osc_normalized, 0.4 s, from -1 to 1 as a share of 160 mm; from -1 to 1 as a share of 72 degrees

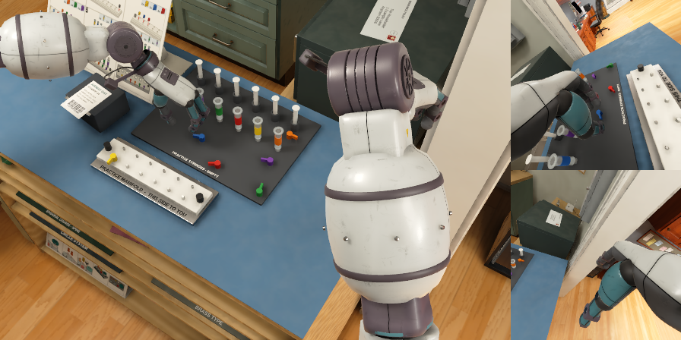R 792 -155 492, 0 0 -100, 100 0 0, 119, tips 21 -14 152, 30 130 154, 6 130 155. L 727 391 91, 1 -3 -100, -58 82 -3, 38, tips 21 -29 153, 34 -87 155, 9 -87 155. Base. Camera 285 -440 1189, 36 44 -82, 76 -65 -2

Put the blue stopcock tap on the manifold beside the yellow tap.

[0.000, 0.000, 0.000, 0.000, 0.000, 0.000, -1.00, 0.000, 0.000, 0.000, 0.000, 0.000, 0.000, 0.000, 0.000, 0.000, 0.132, -0.040, -0.146, 0.002, 0.001, 0.013, 0.37, 0.000, 0.000, 0.000, 0.000, 0.000, 0.000, 0.000, 0.000, 0.000, 0.000, 0.000, 0.000]
